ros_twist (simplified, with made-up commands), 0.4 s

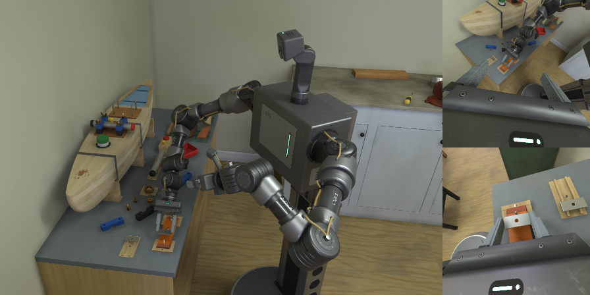R 509 -192 63, 41 62 -67, 83 -56 -1, 53. L 457 85 488, 0 -82 -57, -100 1 -3, 110. Base. Camera 938 1053 1273, -41 -75 -52, -89 46 4

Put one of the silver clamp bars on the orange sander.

right_twist: {linear: {x: 0.010, y: 0.019, z: -0.002}, angular: {x: 0.00, y: 0.00, z: 0.03}}
right_gripper: {position: 0.042}
left_twist: {linear: {x: 0.000, y: 0.000, z: 0.000}, angular: {x: 0.00, y: 0.00, z: 0.00}}
left_gripper: {position: 0.110}
cmd_vel: {linear: {x: 0.000, y: 0.000}, angular: {z: 0.000}}
